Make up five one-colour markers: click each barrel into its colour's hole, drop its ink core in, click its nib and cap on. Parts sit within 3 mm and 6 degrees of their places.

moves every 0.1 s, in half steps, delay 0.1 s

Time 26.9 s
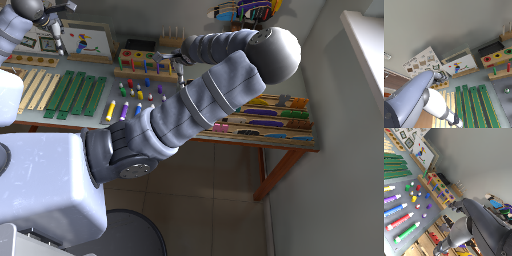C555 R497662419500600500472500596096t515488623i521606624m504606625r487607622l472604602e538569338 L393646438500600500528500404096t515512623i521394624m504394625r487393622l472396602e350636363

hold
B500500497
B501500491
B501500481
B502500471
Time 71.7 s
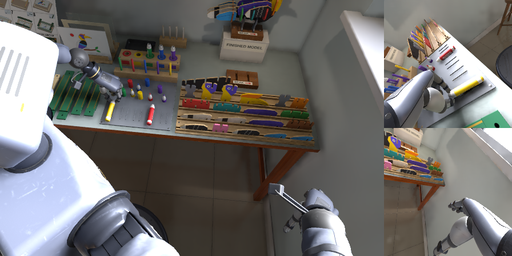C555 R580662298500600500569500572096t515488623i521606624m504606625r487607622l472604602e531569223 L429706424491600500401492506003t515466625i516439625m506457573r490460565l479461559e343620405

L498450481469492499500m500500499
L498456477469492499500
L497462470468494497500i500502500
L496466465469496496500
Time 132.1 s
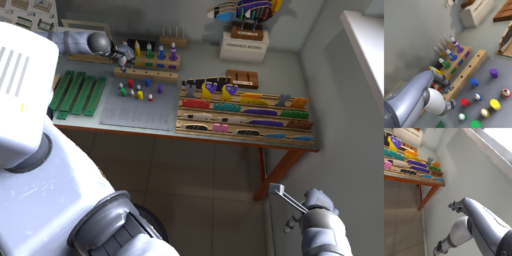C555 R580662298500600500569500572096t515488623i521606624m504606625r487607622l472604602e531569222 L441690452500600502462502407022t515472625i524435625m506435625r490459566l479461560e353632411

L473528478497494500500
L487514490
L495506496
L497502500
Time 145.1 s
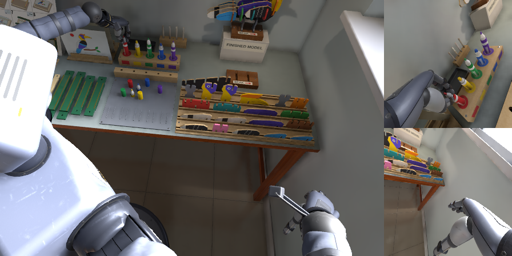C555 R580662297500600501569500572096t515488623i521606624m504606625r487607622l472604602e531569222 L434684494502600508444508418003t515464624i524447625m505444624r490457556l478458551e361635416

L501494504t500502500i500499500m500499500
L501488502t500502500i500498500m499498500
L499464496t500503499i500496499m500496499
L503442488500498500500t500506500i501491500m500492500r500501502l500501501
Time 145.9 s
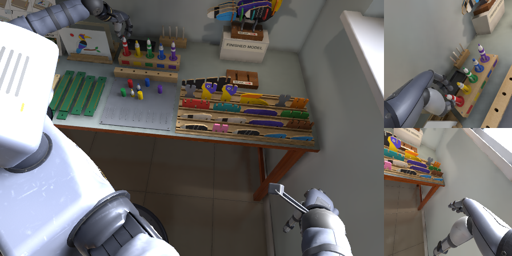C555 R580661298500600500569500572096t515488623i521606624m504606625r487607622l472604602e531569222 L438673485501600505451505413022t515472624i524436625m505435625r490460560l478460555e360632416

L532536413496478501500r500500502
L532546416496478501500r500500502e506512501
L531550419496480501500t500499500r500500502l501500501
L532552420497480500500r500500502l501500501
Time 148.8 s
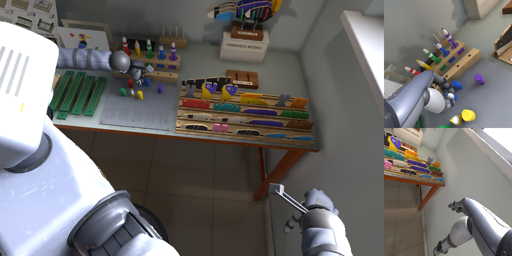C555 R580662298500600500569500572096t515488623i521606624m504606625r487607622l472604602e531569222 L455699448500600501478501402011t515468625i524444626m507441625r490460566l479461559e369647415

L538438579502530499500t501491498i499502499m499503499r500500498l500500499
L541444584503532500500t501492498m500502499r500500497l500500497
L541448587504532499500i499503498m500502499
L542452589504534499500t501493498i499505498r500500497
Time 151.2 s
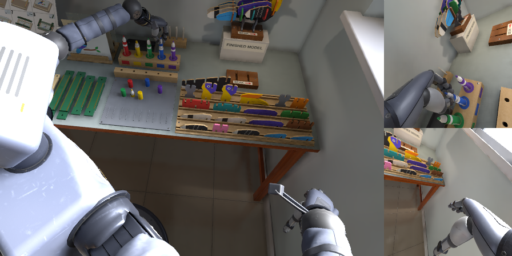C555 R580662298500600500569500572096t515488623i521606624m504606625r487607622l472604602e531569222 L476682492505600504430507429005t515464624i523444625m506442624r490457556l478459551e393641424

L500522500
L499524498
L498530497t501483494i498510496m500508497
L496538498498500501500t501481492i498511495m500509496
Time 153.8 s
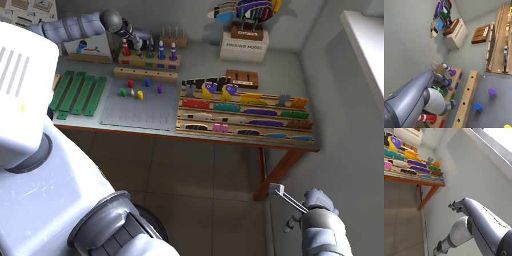C555 R580662298500600500569500572096t515488623i521606624m504606625r487607622l472604602e531569222 L459679459503600502430503428022t515472625i524435626m506434625r490459564l478460558e364636417

L459556423497500502500r500500502
L461556425l501500501
L464556429497502502500r500501501
L470548440
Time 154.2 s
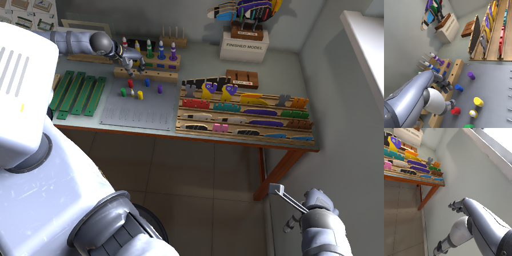C555 R580661298500600500569500572096t515488623i521606624m504606625r487607622l472604602e531569222 L451691443501600501430501429022t515472625i524434626m506434625r490459566l479461559e354632412

L476536455498500501500
L487522472
L493512488498500501500
hold
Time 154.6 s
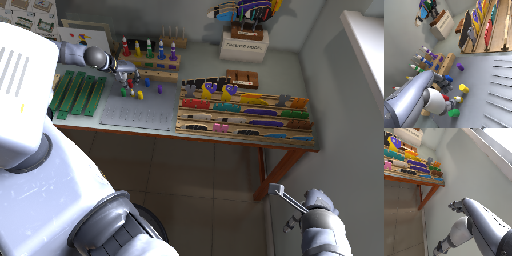C555 R580661298500600500569500572096t515488623i521606624m504606625r487607622l472604602e531569222 L448696437501600500430501429022t515472625i524434626m506434625r490460566l479461559e351631410

hold
hold
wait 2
L500522500
L502544499
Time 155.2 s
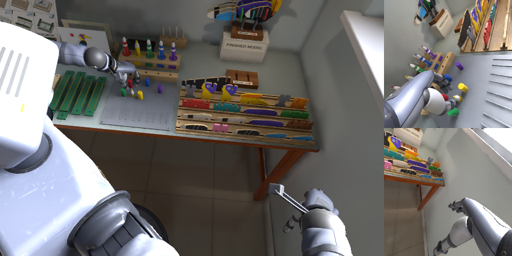C555 R580662298500600500569500572096t515488623i521606624m504606625r487607622l472604602e531569222 L447697436500600500430500429022t515472625i524434626m506434625r490460566l479461559e351632410

L502550499
L500542500501500502500t500495500i500505500m500505500
L500526500t500494500i500506500
Lt500494500i500506500m500505500
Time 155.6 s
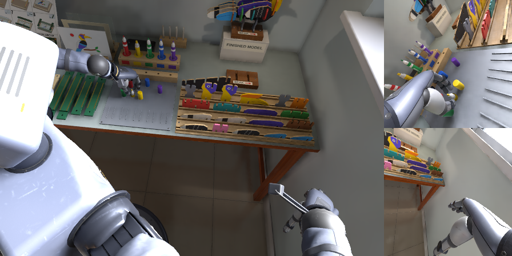C555 R580662298500600500569500572096t515488623i521606624m504606625r487607622l472604602e531569222 L447707436499600500430500429018t515470625i524437626m506437626r490460566l479461559e353636411

Lt500495500i500506500m500506500
L500500500t500495500i500506500m500505500
Lt500499500i500507500m500501500
L498496501t500496499i500502499m500502499
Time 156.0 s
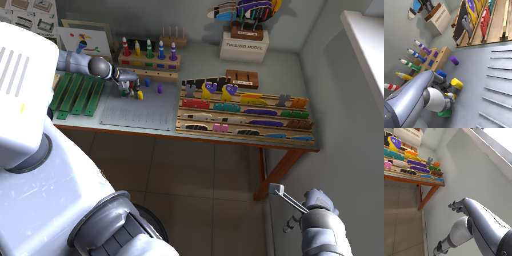C555 R580662298500600500569500572096t515488623i521606624m504606625r487607622l472604602e531569222 L448707436500600500430500429009t515466625i524443626m506441626r490460566l479461559e353636411

L500472507t500491497i499503498m500504498r500500499l500500499
L502444519500498500500t501488496m500506497r500500497l500500497
L500430540502498499500t501490497i499503499
L500428563502498499500i499505498r500500497
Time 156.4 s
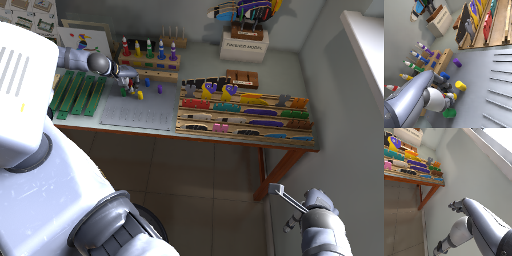C555 R580662298500600500569500572096t515488623i521606624m504606625r487607622l472604602e531569222 L448699439500600500430500428007t515464624i524443626m507441626r490460564l479461558e352633411

L500436580502496499500r500500497l501500498
L501446587502496499500t500491497l501499498
L500454590502496499500t501490497m499506498r500500497l501499498
L500458593502496499500t501489497r500500497l500500498e525500516
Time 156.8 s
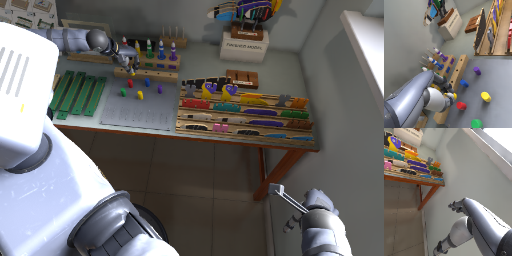C555 R580662298500600500569500572096t515488623i521606624m504606625r487607622l472604602e531569222 L448686456501600502432502427006t515464625i524444625m507442625r490460561l479460555e355632413

L500462596502496499500t501488496m500507497l500500498
L501466597503496498500t501487496i498506498m500507497r500499497l500500498
L501472597503494498500l500499498
L500476596
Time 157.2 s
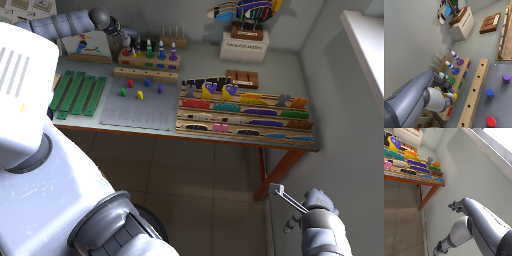C555 R580662298500600500569500572096t515488623i521606624m504606625r487607622l472604602e531569222 L448679477502600503434503425006t516464625i524444625m506442626r491460558l479460552e363633417

L500486580503496500500r499499499
L500496560
L499500536503498500500
L499498518r500498499l500499499
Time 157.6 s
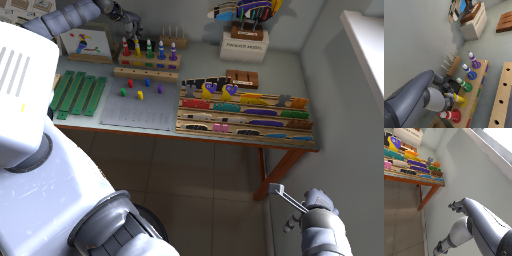C555 R580662298500600500569500572096t515488623i521606624m504606625r487607622l472604602e531569222 L448676491502600503436503423006t515464625i524444625m506442626r490459557l479459552e370635420

hold
hold
L500502500
hold
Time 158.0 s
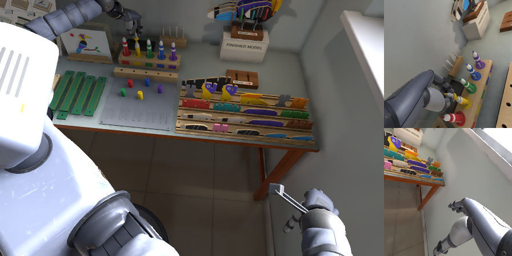C555 R580662298500600500569500572096t515488623i521606624m504606625r487607622l472604602e531569222 L448676494502600504436504423006t515464625i524444625m506442626r490457556l478458551e372636421

hold
hold
L500500497505498506500t501485495i499507498m500509496
L502502496510498513500t502477491i498511496m499512494r500500501l500500501
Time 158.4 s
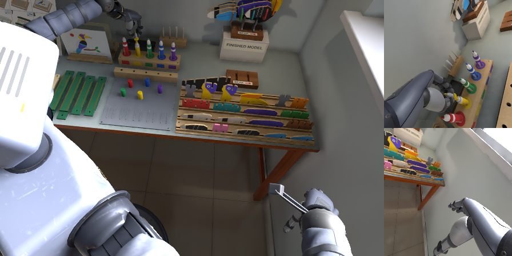C555 R580662298500600500569500572096t515488623i521606624m504606625r487607622l472604602e531569222 L448676494501600504437504423006t515464625i524444625m506442626r490457556l478458551e372636421

L503506498508500511500t502474489i497512495m499514493
L502512499
L502518499i497512495r500500499
L500522500l500500499
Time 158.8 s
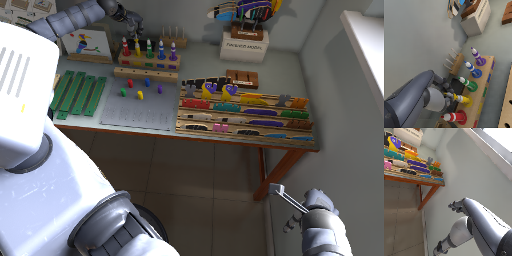C555 R580662298500600500569500572096t515488623i521606624m504606625r487607622l472604602e531569222 L448678493495599509437504423004t515463624i523445625m506442626r490457557l478458552e372636421

L500522500
L502522499
L500522497
L499522498
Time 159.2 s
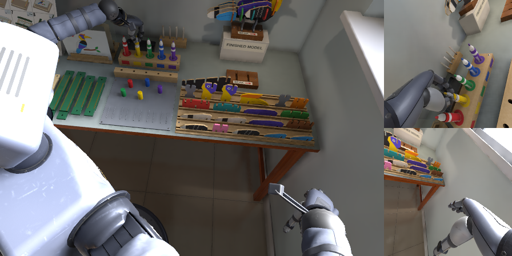C555 R580662298500600500569500572096t515488623i521606624m504606625r487607622l472604602e531569222 L448683493495599509437504423004t515462624i524445625m506442626r490457556l478458551e372637420

L499522498
L498532497
L496540498
L494546499
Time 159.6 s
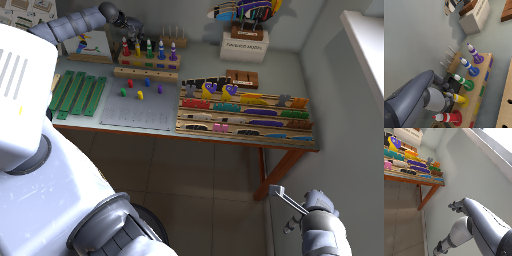C555 R580661297500600500569500572096t515488623i521606624m504606625r487607622l472604602e531569222 L448684493497599511437506423004t515463624i524445625m506442625r490457556l478458551e372638420

L494546499
hold
hold
L497520502t502480493i498509497m500510497
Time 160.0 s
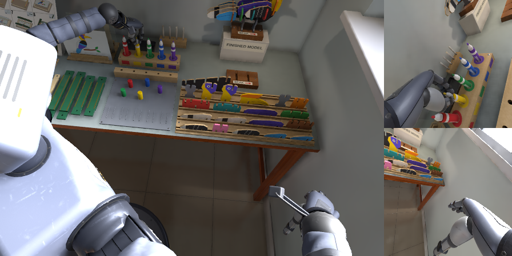C555 R580662297500600501569500572096t515488623i521606624m504606625r487607622l472604602e531569222 L448684493497599512437507423004t515463624i524446625m506442624r490457556l478458551e372639420

L498498504t501493498i499503499m500503499
L499494506t500501500i500499500m500500499
L498490501i500500499
L501464494t500501499i500499499m500499499
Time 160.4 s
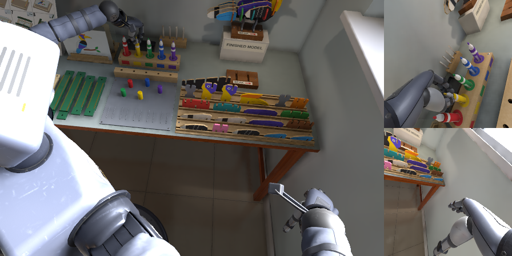C555 R580662299500600500569500572096t515488623i521606624m504606625r487607622l472604602e531569222 L448684493495600509437504423008t515465625i524444625m506441625r490457556l478458551e372638420

L508438487499500498500t500502500i500498500m500498500
L524444459497504500500t500507500i500491500m500492500r500501502l500501501
L540470430496508498500t500509501i500489501m500492501r500501504l500501503e493486500
L549502415496508498500t500507500m500495501r500503504l500501505
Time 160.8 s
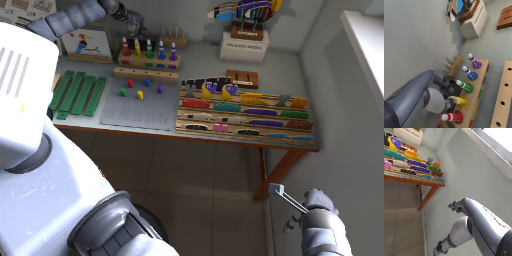C555 R580661298500600500569500572096t515488623i521606624m504606625r487607622l472604602e531569222 L452674487496600508435503424016t515469624i524439625m506436624r490458557l478458551e372636421

L549524415496508498500m501498501r500501506l501501503
L549542415494510499500r500501503l502503504
L547548419493508498500r500500503l501502503
L547552419495508496500r500500502l501501504
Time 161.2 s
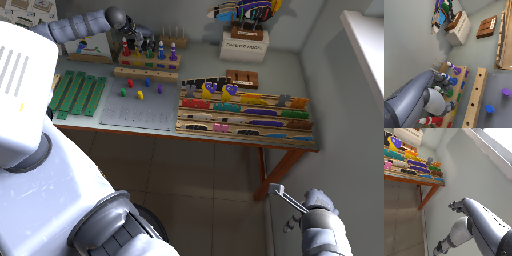C555 R580662298500600500569500572096t515488623i521606624m504606625r487607622l472604602e531569223 L463681467498600504430502428026t515474624i524433626m507433625r490460563l479461557e372638420

L547552422496508498500r500500502
L545554423496508498500r500500502
L545556426496508498500r500500502
L536550438496506498500e519524498
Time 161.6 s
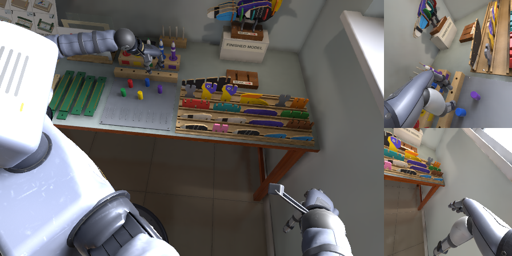C555 R580662298500600500569500572096t515488623i521606624m504606625r487607622l472604602e531569223 L473692450500600502426501433026t515474624i524433626m507433625r490460565l479461559e376645419

L527538452496506498500
L517522472
L508512487
hold
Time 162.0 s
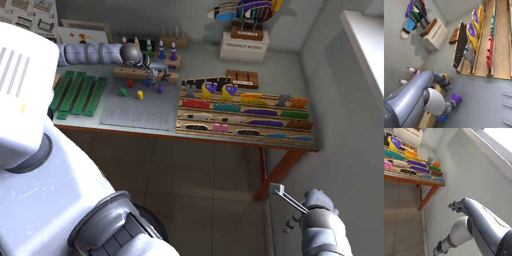C555 R580661298500600500569500572096t515488623i521606624m504606625r487607622l472604602e531569222 L477698443501600500424500434026t515474624i524433626m507433625r490460566l479461560e378648418

hold
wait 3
L499526498
L499550498t500496500i500505500m500504500
L499544498t500495500i500506500m500505500
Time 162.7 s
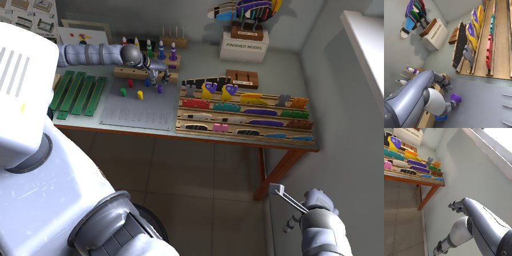C555 R580662298500600500569500572096t515488623i521606624m504606625r487607622l472604602e531569222 L477702443500600500424500435026t515474624i524433626m507433625r490460566l479461560e378650418

L500518500i500506500m500505500
L500504500501500502500t500496500i500506500m500505500
Lt499496500i500506500m500505500
Lt499501500i500507500m499500500
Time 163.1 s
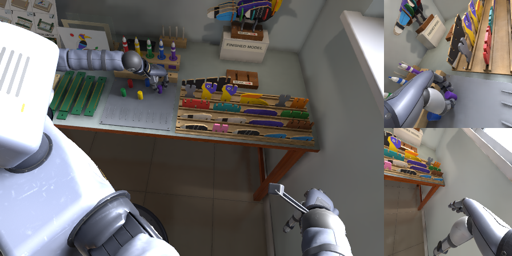C555 R580662298500600500569500572096t515488623i521606624m504606625r487607622l472604602e531569222 L477706443500600500424500434016t516469624i524440626m507438625r490460566l479461560e378651417

L500496503t500498499i499502499m500502499
L501470512t501492498i499503498m500504498r500500499l500500499
L505440526t502487497i499503498m500505498r500500497l500500497
L513424548500498500500t501489497l501500497
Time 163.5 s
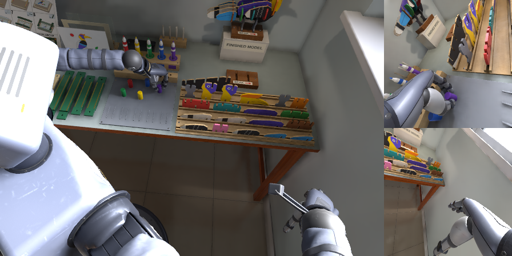C555 R580662298500600500569500572096t515488623i521606624m504606625r487607622l472604602e531569222 L477701445500600500424500434013t515469624i524443625m507439625r490460565l479461559e379649418

L519424566500496500500r500500497
L523428578500496500500m500505498r500500497l501499497
L524434585500496500500
L524438588500494500500r500500497
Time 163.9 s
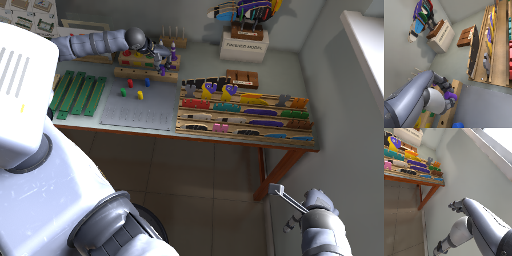C555 R580662298500600500569500572096t515488623i521606624m504606625r487607622l472604602e531569222 L482686459500600500426500433012t515468624i524443625m506439625r490460561l480461555e387644422

L524440588t501490497i499505498m499506497r500500497l500500498
L523444590500496500500t501489497m499507497l500500498e562466513
L525450589502494499500t501487496i498506498r499499498e568464511
L522464579502494499500r499499498l500499499e568470507
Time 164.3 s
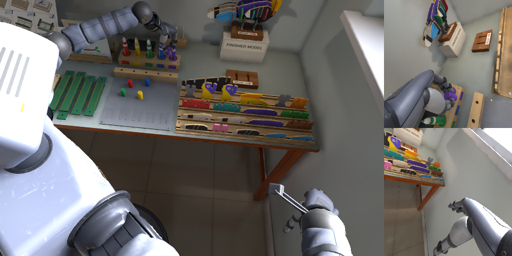C555 R580661298500600500569500572096t515488623i521606624m504606625r487607622l472604602e531569223 L487673478500600499428499430011t515468624i524444625m506439625r491460558l479460553e401637425

L516480561l500499499e554478502
L509490538r500499499
L504494519
Lt501490497i499504499m500506498r500499499l500499499
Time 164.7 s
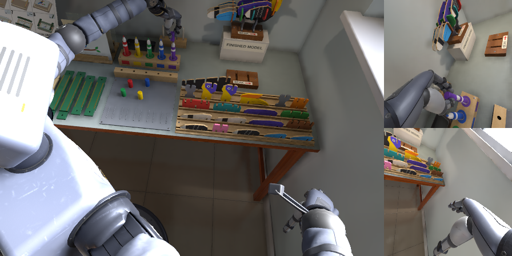C555 R580662298500600500569500572096t515488623i521606624m504606625r487607622l472604602e531569223 L490669489500600499430500429011t515468624i524443625m506439625r490459557l479459552e409634425

Lt501492498i500503499m500505498r500499499
hold
Lr500498499
L500500500500498500500t500491498
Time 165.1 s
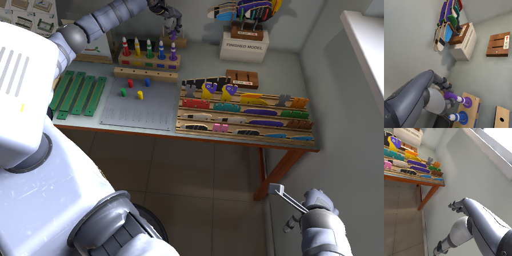C555 R580662298500600500569500572096t515488623i521606624m504606625r487607622l472604602e531569223 L490669490500600500430500429012t516468624i524443625m506439625r490458556l478458551e410634425

hold
L500500500
hold
hold
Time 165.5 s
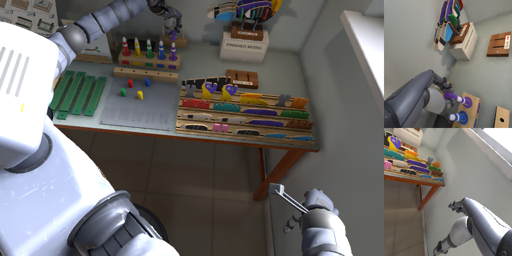C555 R580662298500600500569500572096t515488623i521606624m504606625r487607622l472604602e531569223 L490669490500600500430500428012t516468624i524443625m506439625r490457555l478458551e410634425

L502506499504500502500
L504512499507502502500
L503520498505502504500
L500524500501500502500
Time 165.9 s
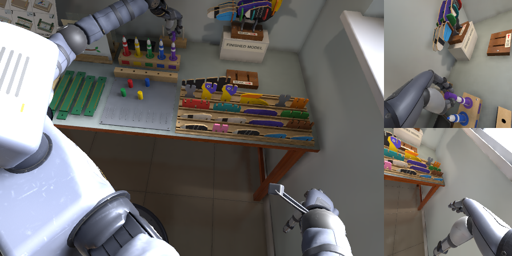C555 R580662298500600500569500572096t515488623i521606624m504606625r487607622l472604602e531569223 L490671490499600503430501429012t516468624i524443625m506439625r490457555l478458551e410634425

L500526500
L500526500
L500524500t500492498r499500501
L500522500t500494498i499502499m500504498
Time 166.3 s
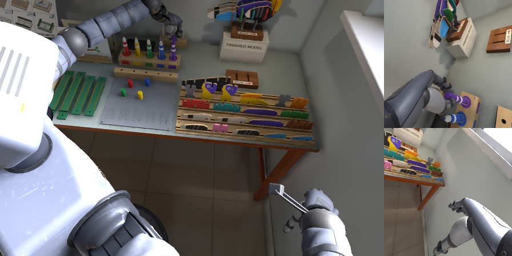C555 R580662298500600500569500572096t515488623i521606624m504606625r487607622l472604602e531569223 L490677490499600503430501429012t516468624i524443625m506439625r490457556l478458551e410637424

L500514500t500498500i500501500m500501500r500501500
L500506500t500501500i500499500m500499500r501500499
Lt500502500i500498500m500498500
L499494498t500503500i500496500m500497500
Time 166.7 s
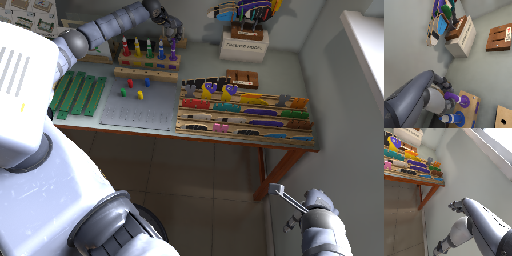C555 R580662298500600500569500572096t515488623i521606624m504606625r487607622l472604602e531569223 L491679490499600503430501429015t515470625i524442625m506438625r491457556l478458551e410638424

L497474500497500500500t500503500i500496500m500496500
L497458502495500496500t500494500i500505500m500505500r499503511l501503509
L498468501495500496500i499505500m500505500
Li499506500m500505500
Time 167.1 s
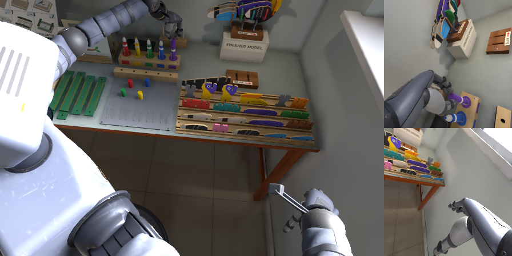C555 R580662298500600500569500572096t515488623i521606624m504606625r487607622l472604602e531569223 L490673490500600501430501428014t515469625i524442626m506438626r490459561l479461555e410636425

L500502500t500494500i500506500m500505500
L500504500t500495500m500505500
L500510500t500495500m500506500
L499516498t500494500m500506500
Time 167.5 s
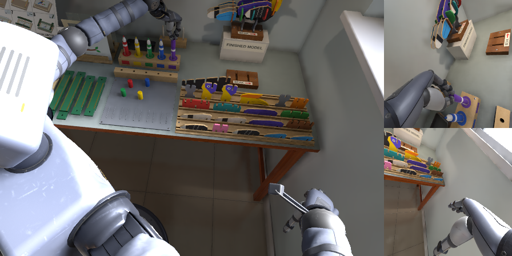C555 R580662298500600500569500572096t515488623i521606624m504606625r487607622l472604602e531569223 L490673490500600500430500429000t515462625i524448626m506444626r490460566l479461560e410636425

L499522498t500496499i499502499m500502499r500500499
L497528500t500492497i498506498m500501499r500500498l500499498
L497536500r500500497l500500497
L498540501r500500497
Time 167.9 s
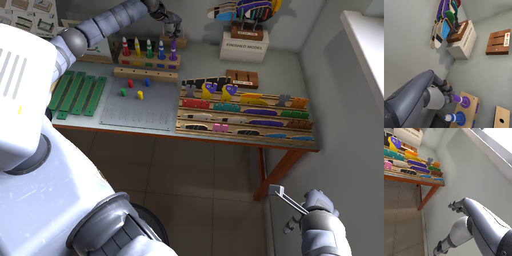C555 R580661298500600500569500572096t515488623i521606624m504606625r487607622l472604602e531569223 L490674490501600501430501429000t514458624i524450625m506450623r490460565l479461559e410637424

L497540502r500500497l501500497
L497540502
Lr500499498
hold
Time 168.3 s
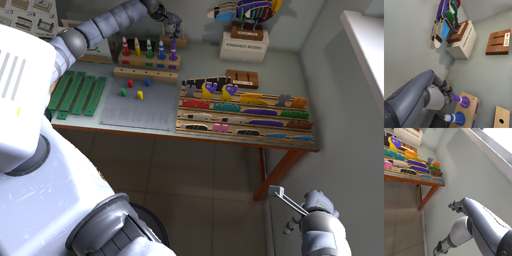C555 R580661297500600500569500572096t515488623i521606624m504606625r487607622l472604602e531569223 L490675489502600501430502429000t514458624i524451625m506449623r490460562l479461555e410637424

Lr500499498l500499499
hold
L497536502i499504499
L498516504t501500499i500499500m500496501r500500501l500500501
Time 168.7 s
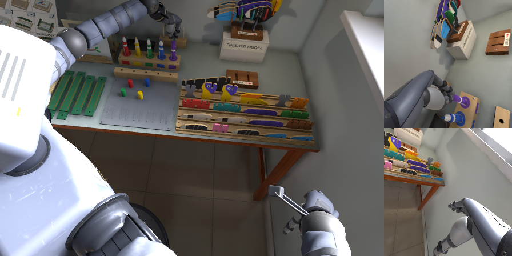C555 R580661297500600500569500572096t515488623i521606624m504606625r487607622l472604602e531569223 L490675489501600501430502429000t514458624i524451625m506449623r490459560l479460554e410637424

L498492504t501509500i501489501m501489502r500501504l501501502
L494464495498504501500t501515501i501487500m501484503r500501505l501502503
L484444482500512500500i501486499m500487502r500501505l500502503e470478507
L466468455500524500500i500489499r500500502l500500502e439492506
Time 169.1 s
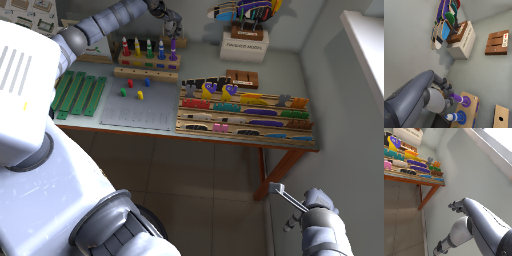C555 R581662299500600500569500572096t515488623i521606624m504606625r487607622l472604602e531569223 L489669488500600500427500431018t515470624i524440625m507435626r490460565l479462557e407635425

L452508436500532500500t500503500r500500501
L444546429500538500500l500499501
L443562431498540501500l500500501
L444570429497540500500l500500501
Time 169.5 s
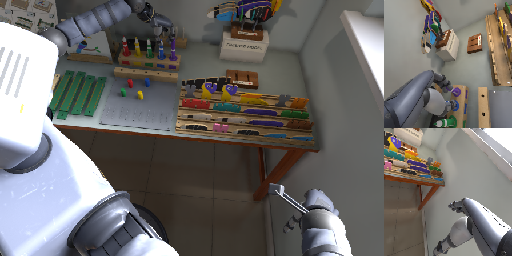C555 R580661298500600500569500572096t515488623i521606624m504606625r487607622l472604602e531569223 L478675474500600501412500452025t515473624i524433625m506433626r490460566l479461559e388639424

L447572427497538500500
L449574429500538500500
L449576433500536500500
L456566445497530500500
